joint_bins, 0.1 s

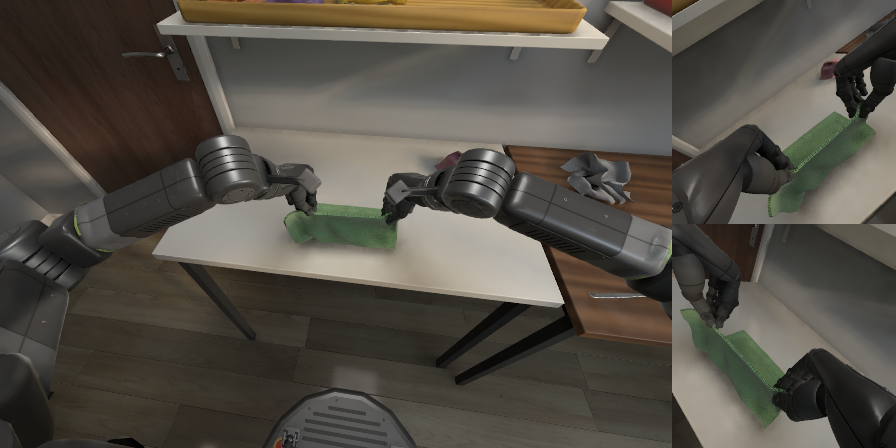R joints 75 38 -73 114 51 -67 57, 492 -42 108, -1 19 -98, 93 37 6, 0, tips 17 39 125, 23 52 126, 4 50 125, -12 47 122, -28 49 109. L joints 64 47 -58 123 47 -77 60, 479 122 123, 4 -18 -98, -98 18 -7, 0, tips 14 -41 125, 20 -49 125, 4 -50 125, -13 -47 121, -27 -49 110. Torso joints 235. Base. Head 8 46. Camera 119 12 537, 62 10 -78, 14 -99 -1

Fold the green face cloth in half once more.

126 130 128 133 122 128 133 1 128 128 128 128 128 128 128 128 128 128 128 128 128 128 128 127 129 128 131 126 127 129 0 128 128 128 128 128 128 128 128 128 128 128 128 128 128 128 128 128 128 128 128 128
